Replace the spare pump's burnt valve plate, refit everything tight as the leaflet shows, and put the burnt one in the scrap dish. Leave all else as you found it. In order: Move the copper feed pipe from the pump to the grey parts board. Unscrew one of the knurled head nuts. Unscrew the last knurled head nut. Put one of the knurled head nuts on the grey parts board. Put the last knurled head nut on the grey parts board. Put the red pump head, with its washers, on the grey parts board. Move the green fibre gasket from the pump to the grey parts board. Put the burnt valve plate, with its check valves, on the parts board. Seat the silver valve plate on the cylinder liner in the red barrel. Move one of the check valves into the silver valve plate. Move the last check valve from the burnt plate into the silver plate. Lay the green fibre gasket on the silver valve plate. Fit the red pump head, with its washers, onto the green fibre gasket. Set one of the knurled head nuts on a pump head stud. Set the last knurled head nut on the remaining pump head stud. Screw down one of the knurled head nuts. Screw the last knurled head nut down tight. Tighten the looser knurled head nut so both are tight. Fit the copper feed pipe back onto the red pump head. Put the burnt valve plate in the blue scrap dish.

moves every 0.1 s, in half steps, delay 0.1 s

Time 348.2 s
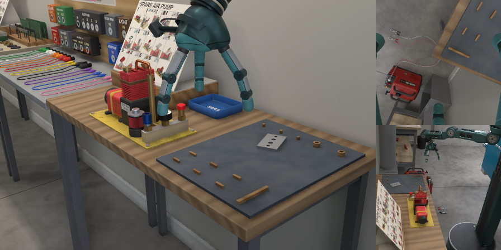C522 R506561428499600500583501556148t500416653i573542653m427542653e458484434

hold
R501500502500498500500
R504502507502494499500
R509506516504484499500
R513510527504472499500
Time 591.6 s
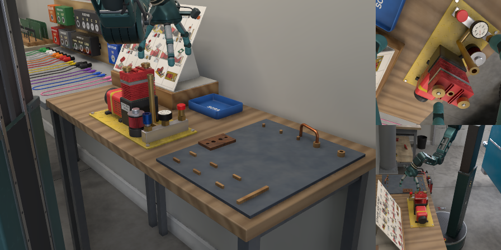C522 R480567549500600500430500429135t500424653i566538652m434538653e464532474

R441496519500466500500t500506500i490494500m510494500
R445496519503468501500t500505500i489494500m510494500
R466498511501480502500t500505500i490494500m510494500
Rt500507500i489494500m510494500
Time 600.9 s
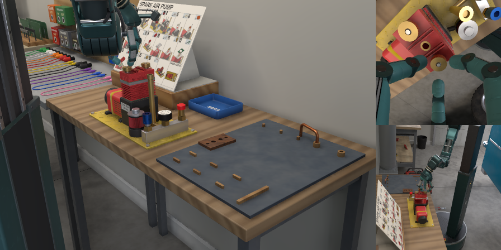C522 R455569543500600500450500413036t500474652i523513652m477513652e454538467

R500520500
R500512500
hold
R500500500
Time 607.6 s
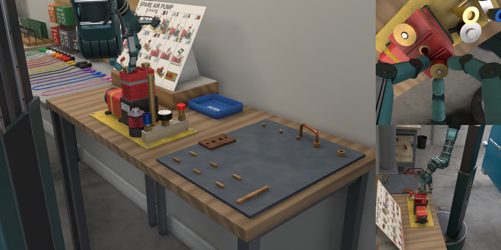C522 R455573543501600501450501413027t500478653i519511652m481511652e455539467

Rt500500499i496498500m504497500
Ri496498500m500500499
Rt500503499i497498499m503498498
Rt500511496i488493493m513492493
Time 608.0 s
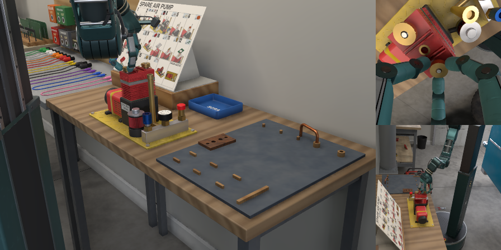C522 R454573543501600501450501413024t500479652i517510653m482510652e454539467

Rt500520491i478487485m524486486
Rt500524487i470483478m531482478
hold
hold
hold
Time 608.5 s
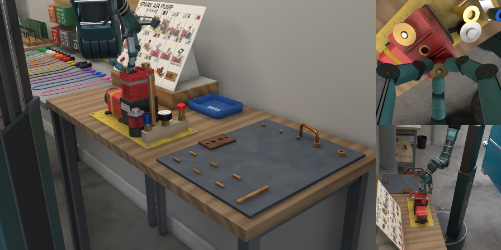C522 R454573543500600500450501413018t500484651i515509652m485509651e454539467

hold
R501498497500518500500
R501498497500536500500
R499498498498544501500
R499498498500544500500
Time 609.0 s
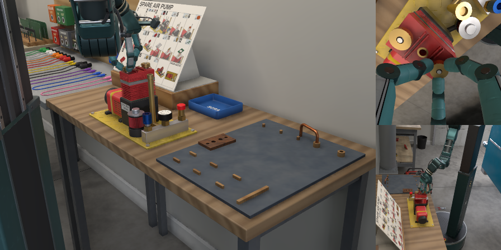C522 R455573543500600500433500426018t500484651i515509652m484509652e453537469

R499498498500544500500
R497498499500544500500
R498498501500546500500t500521488i473485480m531483478
R499498503500546500500
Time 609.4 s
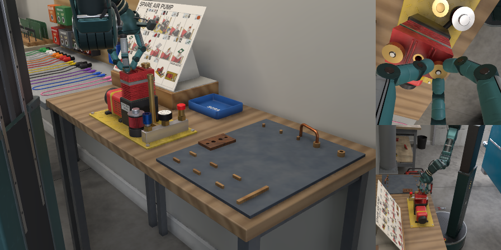C522 R455573543500600500413500452018t500484651i514508651m483510652e451534472

R499498503500546500500
R499498503500542500500
R499498504500528500500
Ri473486481m532483478
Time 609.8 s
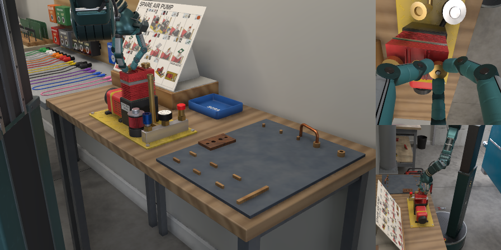C522 R455573543500600500403500477018t500484651i514508651m483510652e450530476

Ri473486481m532483478
Ri473486481m532483478
Rt500516491i479489486m525487484
Rt500505497i492496496m509495496
Rt500499500i501500500m500500501
Rt500499500m499500500
Rt500498500i501501500m499501500
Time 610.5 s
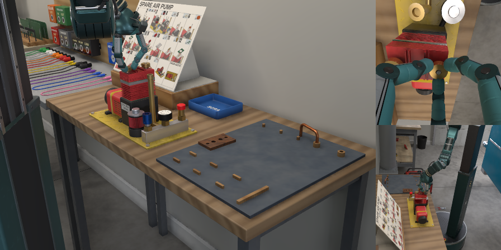C522 R455573543500600500403500478021t500483651i516509652m481511653e450530476

Rt500498500i501500499m499501499
Rt500494500i504502499m496502499
Rt500494501i505503500
Rt500495501i505503500
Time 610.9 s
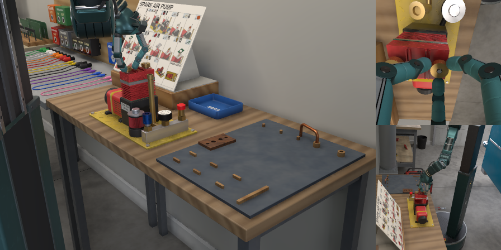C522 R455573543500600500402500478031t500477651i520512652m478512652e450529476

Rt500497501i503502501
R499500498
hold
Rt500499500i499500500
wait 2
R500482500t500495500i504502500m496502500
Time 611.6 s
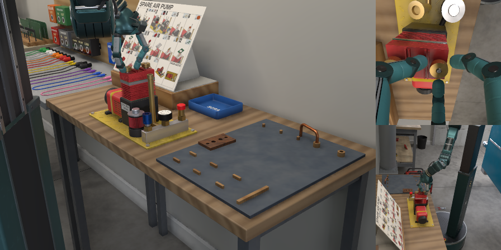C522 R454573543500600500402500478036t500474652i523513652m477513652e450530476

R506466498
R531468490
R561482481500498500500
R584494474
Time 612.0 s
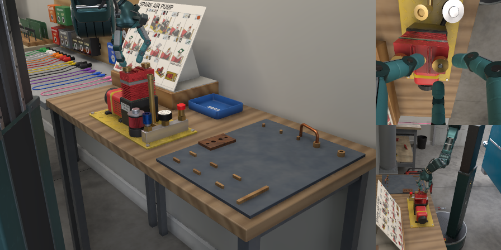C522 R459567542500600500402500478045t500469652i526515652m474515652e453531475

R596500472500498500500
R600504471500496500500
R597504469
R595504470499498498500
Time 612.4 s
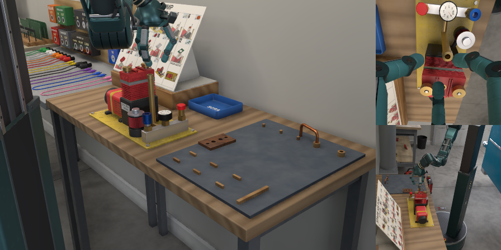C522 R480567535500600500403500476045t500469652i527515652m473515652e464537470

R595506470499496498500
R595508470
R598510471500498500500
R598512471500498500500
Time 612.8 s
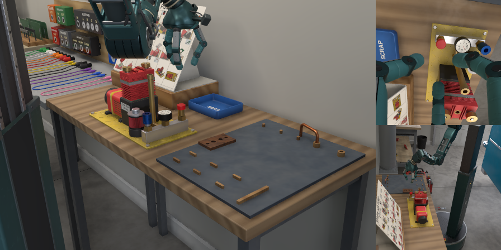C522 R500569529500600500404500474045t500469652i527515652m473515652e473540465

R595514470500496500500
R595516470
R595516470501498497500
R596516472501498497500
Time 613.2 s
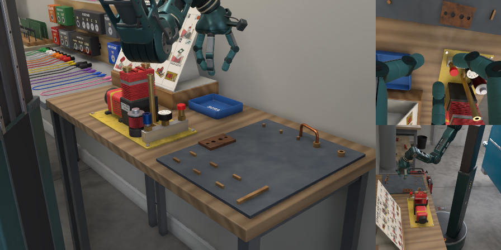C522 R522572522499600500404499472045t500469652i527515652m473515652e483540460

R596516472500496500500
R596514472
R595516470501498497500
R595514470501498497500
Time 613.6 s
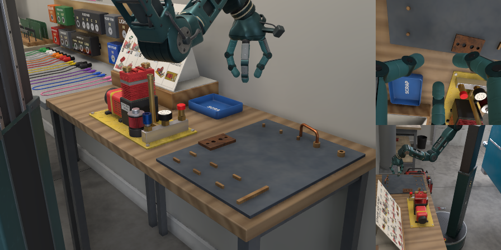C522 R543576515499600500405499469045t500469652i527515652m473515652e493539458

R595514470500496500500
R595516470
R596516472501498497500
R596514472501498497500
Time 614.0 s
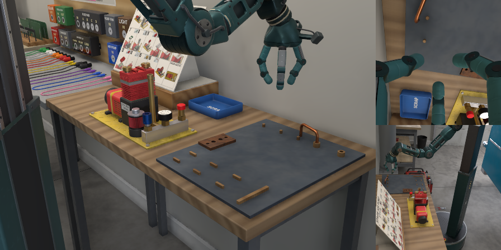C522 R564579509499600500406499467045t500469652i527515652m473515652e504533456

R588514472501498497500
R553508483
R517502495
hold
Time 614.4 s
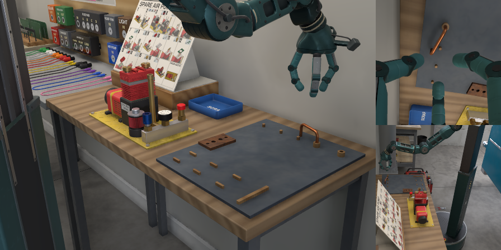C522 R579582504500600500406500466045t500469652i527515652m473515652e511528455

hold
hold
hold
R502510499e500508500
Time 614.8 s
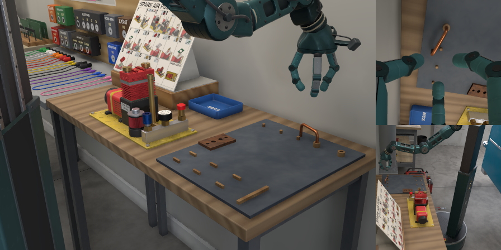C522 R578582504500600500406500466045t500469652i527515652m473515652e511528455

R500524500e500524500
R500540500e500536500
R500550500e500540500
R500546500e500540500
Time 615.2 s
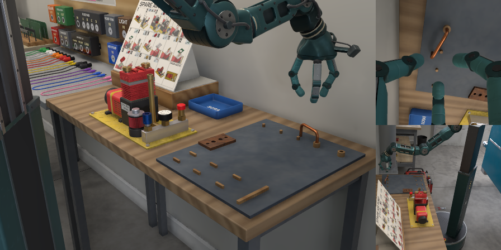C522 R578588504500600500406500466045t500469652i527515652m473515652e511535455

R500540500e500540500
R500536500e500540500
R500536500e500540500
R500528500e500540500
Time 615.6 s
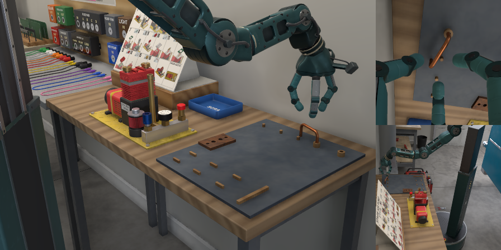C522 R579598504500600500406500466045t500469652i527515652m473515652e511544455

Re500524500
hold
hold
hold
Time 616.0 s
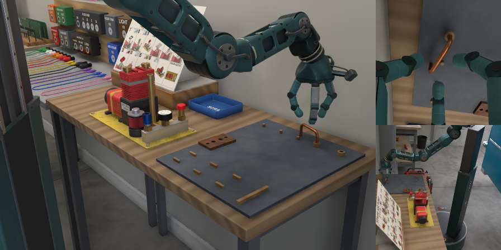C522 R579600504500600500406500466045t500469652i527515652m473515652e511547455

hold
Rt500510500
Rt500513500
hold
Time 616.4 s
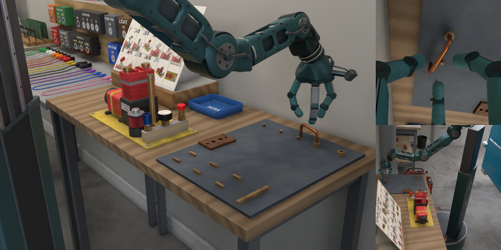C522 R579600504500600500406500466040t500477653i527515652m473515652e511547455

hold
hold
hold
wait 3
R500518500500498500500
